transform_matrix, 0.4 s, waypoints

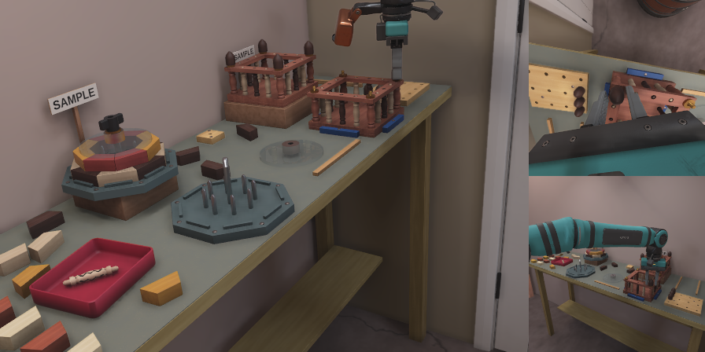R 730 -101 968, 0 0 -100, -64 77 0, 33. Camera -127 950 1324, 73 -55 -41, -63 -77 -9
matrix: -0.770 -0.638 -0.001 0.730 -0.638 0.770 -0.001 -0.101 0.001 0.000 -1.000 0.968; gripper: 0.033

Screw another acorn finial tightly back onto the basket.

matrix: -0.772 -0.635 0.000 0.730 -0.635 0.772 -0.001 -0.101 0.001 -0.001 -1.000 0.975; gripper: 0.038
